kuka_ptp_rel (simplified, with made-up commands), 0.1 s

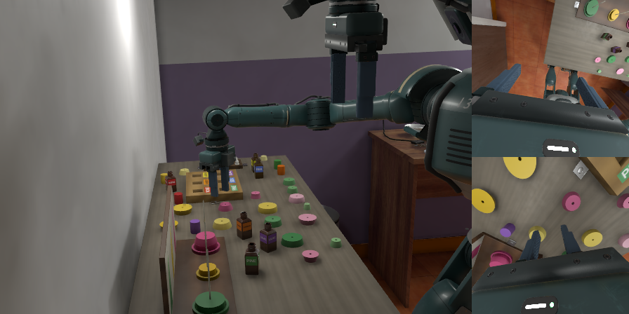R joints 73 47 -66 59 75 -94 -132, 562 -420 86, -2 0 -100, -64 -77 1, 41. L joints 144 42 -108 91 -50 109 -131, 395 223 435, 0 0 -100, 0 -100 0, 110. Torso joints 367. Base. Camera 612 898 554, -7 -96 -27, -100 9 -4

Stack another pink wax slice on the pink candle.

R: PTP_REL {A1 -0.74, A2 1.13, A3 0.20, A4 -0.29, A5 0.22, A6 0.86, A7 -3.22}
R: GRIP(56.5)
L: PTP_REL {A1 0.01, A2 0.06, A3 0.00, A4 0.03, A5 -0.01, A6 0.01, A7 -0.02}
